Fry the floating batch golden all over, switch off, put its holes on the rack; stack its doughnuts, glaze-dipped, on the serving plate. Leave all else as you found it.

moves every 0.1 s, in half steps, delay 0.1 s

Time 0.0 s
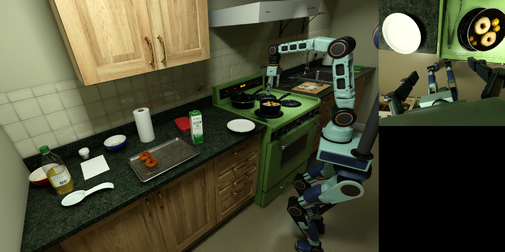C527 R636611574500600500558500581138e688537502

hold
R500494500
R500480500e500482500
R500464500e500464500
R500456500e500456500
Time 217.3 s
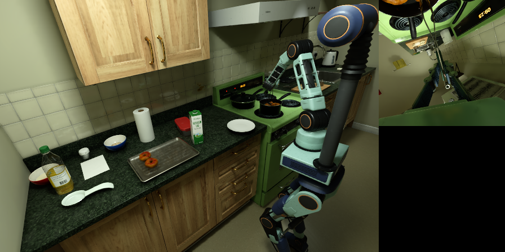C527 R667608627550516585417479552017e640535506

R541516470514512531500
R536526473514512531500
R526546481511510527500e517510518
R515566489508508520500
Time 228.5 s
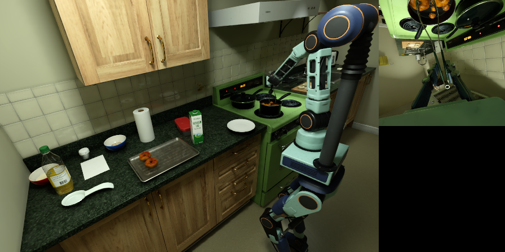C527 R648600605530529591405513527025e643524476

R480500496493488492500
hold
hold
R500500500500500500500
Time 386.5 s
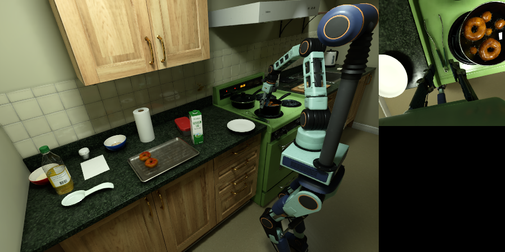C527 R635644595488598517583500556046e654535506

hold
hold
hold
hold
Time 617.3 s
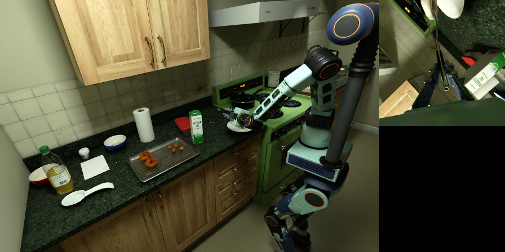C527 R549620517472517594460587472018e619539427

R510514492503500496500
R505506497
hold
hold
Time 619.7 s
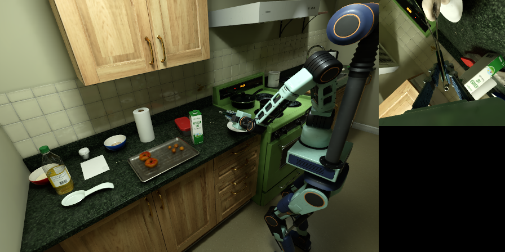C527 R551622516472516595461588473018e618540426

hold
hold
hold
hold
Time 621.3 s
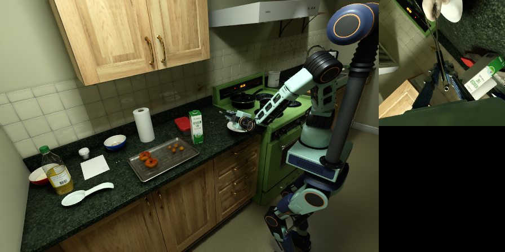C527 R551622516472516595461588473018e618540426

hold
hold
hold
hold
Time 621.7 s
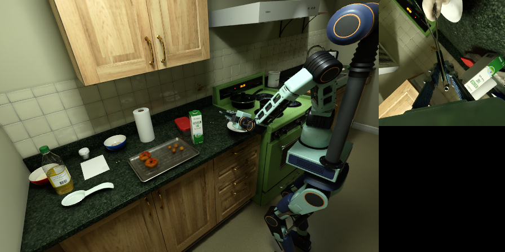C527 R551622516472516595461588473018e618540426

hold
hold
hold
hold
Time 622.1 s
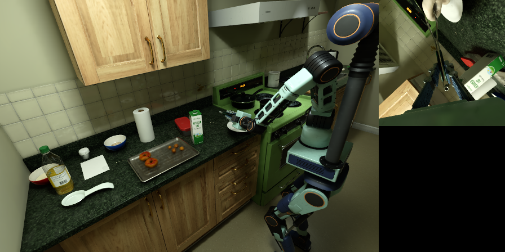C527 R551622516472516595461588473018e618540426

hold
hold
hold
R510502519502500498500
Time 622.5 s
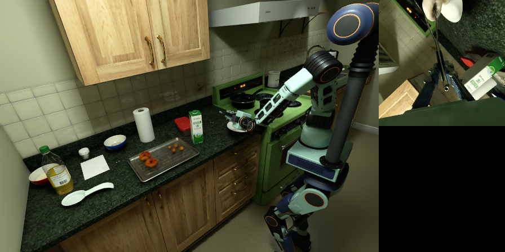C527 R551622516472516595461588473018e618540426

R520504539504500499500
R528504553504500499500
R531504558504502499500
R532504562504502499500e475514503
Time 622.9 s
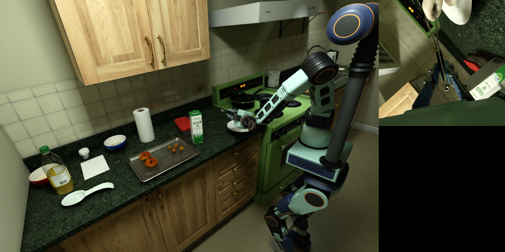C527 R556623527472514595461589476018e614542427

R530506559504502499500
R534514550504502499500
R535522538
R526530522500500498500
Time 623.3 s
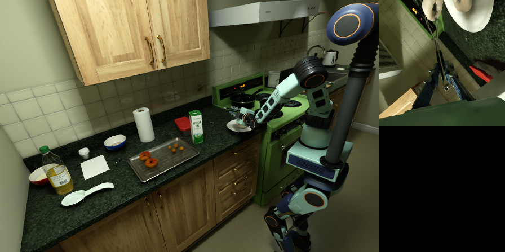C527 R563626538473511596462590479018e607546428

R512532509
R500528500
R489518492
R484508488
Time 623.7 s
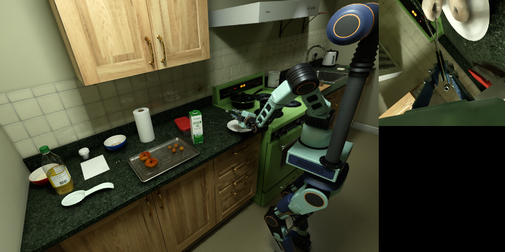C527 R564632539473511596462590479018e602551426

R481500486
R479498485
R481498486
R480500488
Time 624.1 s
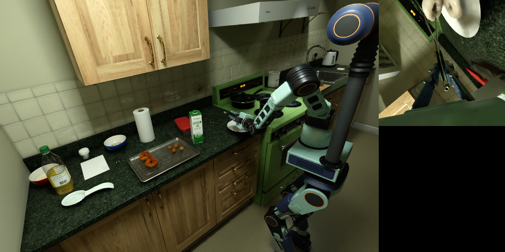C527 R560632536474512596462590479018e603551425

R482500488
R484500488
R482500488
R484502488e499510487
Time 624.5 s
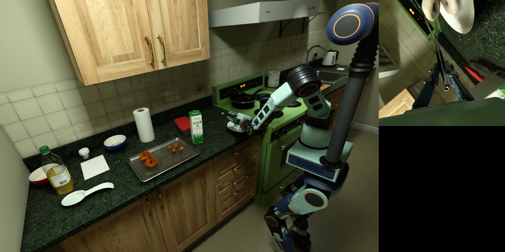C527 R556632533474512596462590479018e603552424

R486504489e499510487
R491502494
hold
hold
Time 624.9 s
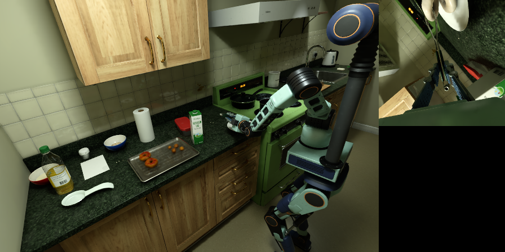C527 R554632532474512596462590479018e602553423

hold
hold
hold
hold
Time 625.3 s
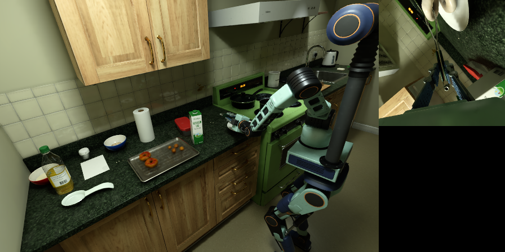C527 R554632532473512596462590479018e602553423

hold
R497504495
R493508492
R489510492
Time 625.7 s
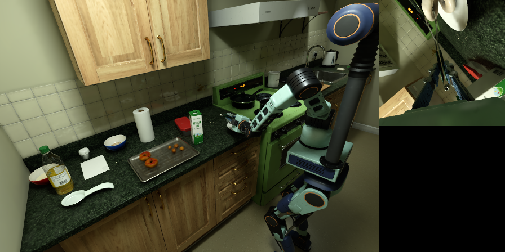C527 R553633531474512596462590479018e602554422

R489510492
hold
R500502500
hold
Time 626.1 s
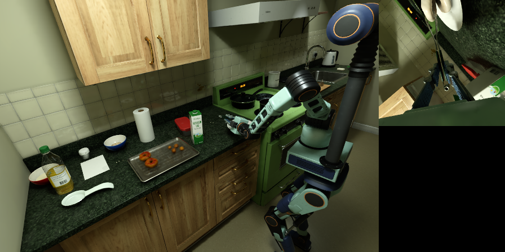C527 R552635530473512596462590479018e601555422

R500500500
hold
hold
hold
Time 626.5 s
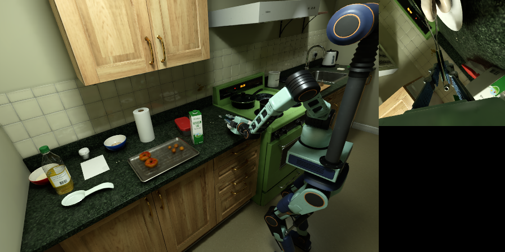C527 R552635530473512596462590479018e601555422

hold
hold
hold
hold
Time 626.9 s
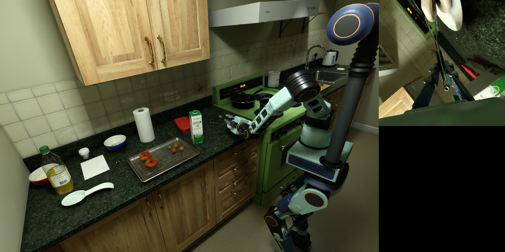C527 R552635530473512596462590479018e601555422

R502504502
R501506504
R502506502
R500502500500500500510
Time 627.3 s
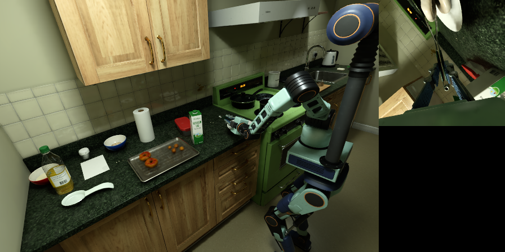C527 R552636530474512596462590479018e600556422

R500500500500500500507
hold
hold
R498498498
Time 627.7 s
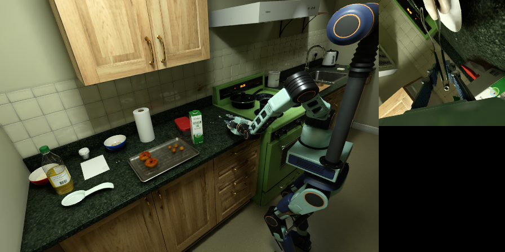C527 R552636530474512596462590479026e600556422

R491494492
R481492486
R472492480
R466494477
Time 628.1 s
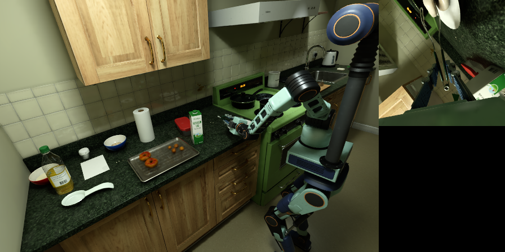C527 R548634528474512596462590479026e601555422

R461494473
R461490473
R464468476
R471444482500500500490
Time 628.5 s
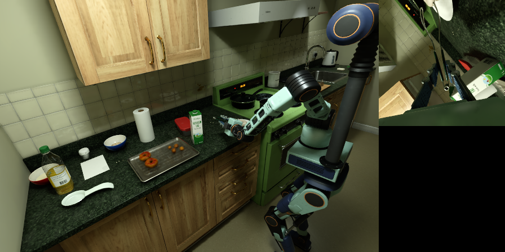C527 R540631522474512596462590479026e602554422

R482440488500500500490
R488450491502498500490
R493472494
R498490500e505500495
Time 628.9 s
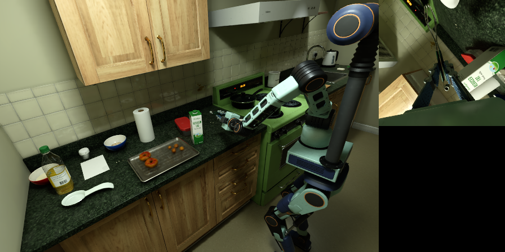C527 R537621520473511596462590479017e608547425

hold
hold
hold
hold
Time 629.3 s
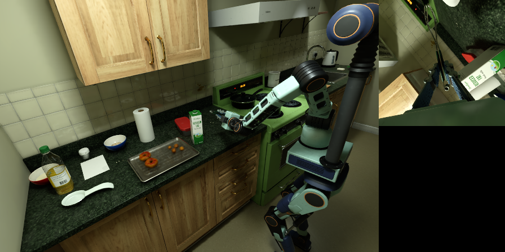C527 R537620520473511596462590479017e608548425

R501496515499508506500
R501488535498516512500
R503482554499524516500
R509478565500528520500
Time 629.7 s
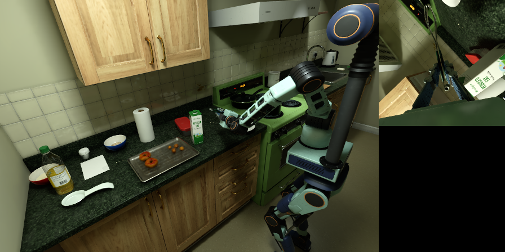C527 R537618527483510598453587483017e604549427

R512474570497528522500
R516472571497528524500
R520472570495528523500
R521472566495528523500
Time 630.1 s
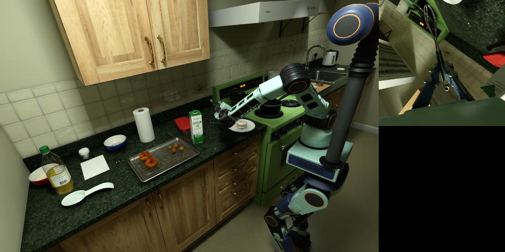C527 R540612542503512599436577493017e597551435

R525472565495528525500
R529474565495528525500
R534476564495526525500
R536478563495526525500e489498541
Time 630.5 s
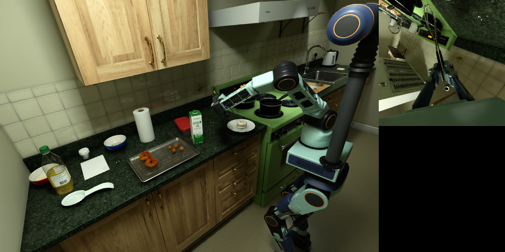C527 R547607557522519596422563505017e594550445

R539478559495526525500e491498541
R541480558495526525500e496494546
R547482557495526525500e500490549
R548484553493526525500e502490547
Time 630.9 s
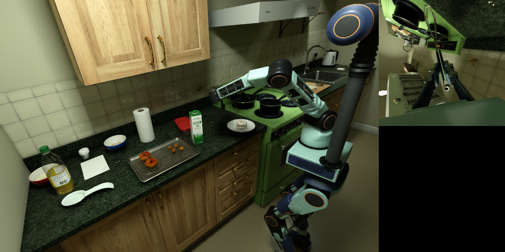C527 R556602570536529589414547519017e593548455

R551486551494526527500e505492546
R553490548494526527500e507492544
R556492546494526527500
R555494542495526525500
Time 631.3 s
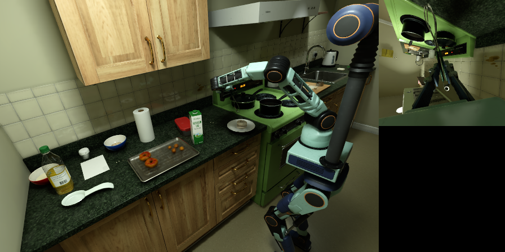C527 R567600581546542578411531535017e595546465

R557498539497526526500
R558502537496526528500
R559504533496526528500
R561506529497526526500
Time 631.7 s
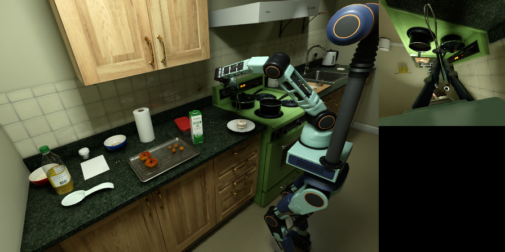C527 R580600589550555567416514552017e598544474

R562510525497526526500
R561512523496528528500
R561514519496528528500
R560518517499526526500
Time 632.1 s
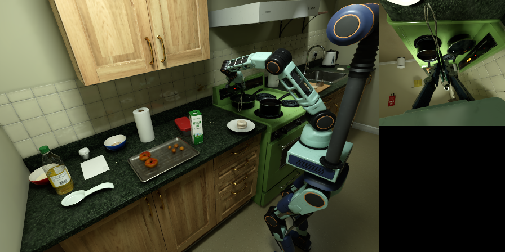C527 R593603594550567554427499568017e603542482

R559520512499526526500e519490518
R557522510499528526500
R556526508501528527500
R556526504501528525500
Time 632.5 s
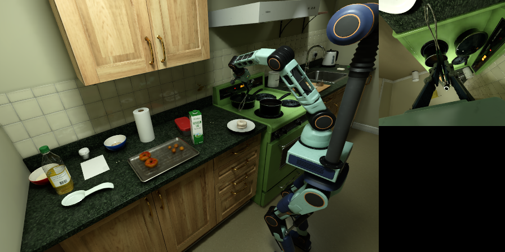C527 R606608597546577544444487582017e608539486

R553528501501528525500
R547530500501528527500
R547534498501528527500
R546534495501528525500
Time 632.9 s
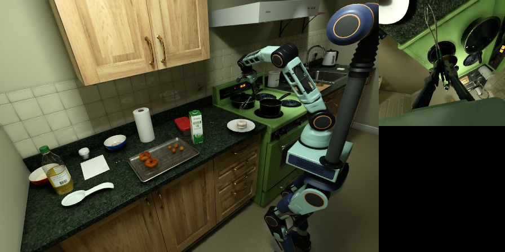C527 R617615597538586535466477591017e614537489

R542536494501528525500
R539536492501528525500
R537538491503528525500
R534538493503528525500
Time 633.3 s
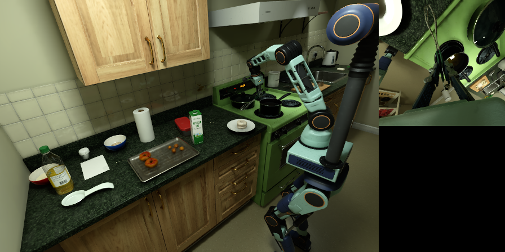C527 R626623596528591529492472596017e619535491

R530540492501528525500
R526542491501530525500
R522540492503530523500
R520540494503528523500
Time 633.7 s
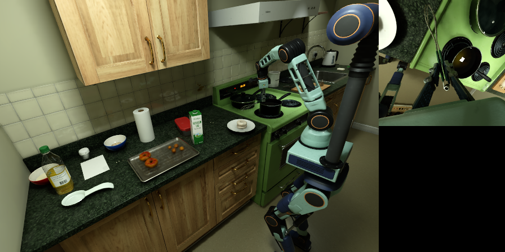C527 R632632594516595526519471594017e623534494

R517540495501528525500
R515540497501530525500
R511540498501530523500e508504518
R506540499503528523500e507506518
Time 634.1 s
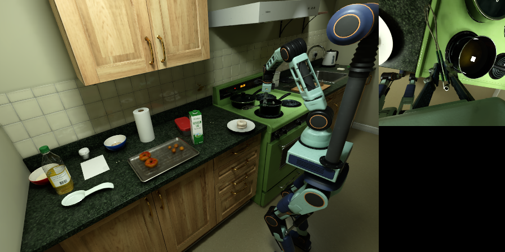C527 R635642593504597524544476587017e626534498

R504538503503528523500
R503536505501530525500
R501534506499530524500
R498534510499528524500
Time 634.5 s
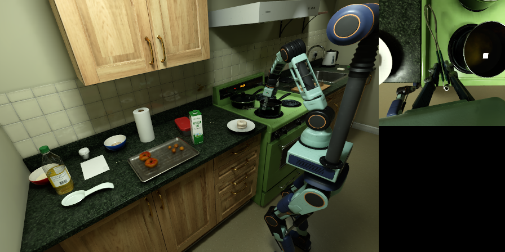C527 R636650594492596525566486574017e629536503

R495532515499528524500
R494532517499528522500
R495538515498524518500
R496548511499518514500
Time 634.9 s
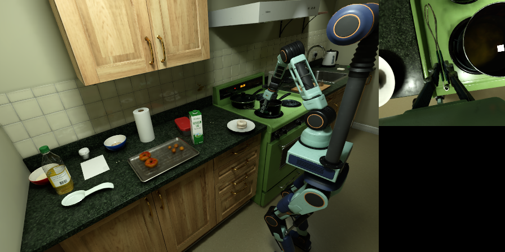C527 R635658598482595527581499559017e631539510

R498550508500510508500
R500546502
R500540500
R498536498
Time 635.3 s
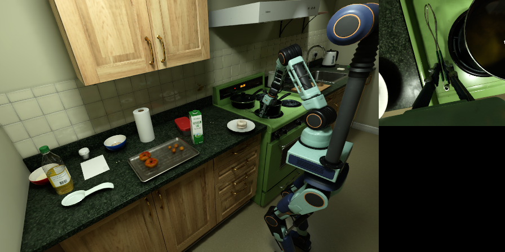C527 R634668599479594528583502555017e632543517

R500520498
R500506498
hold
hold
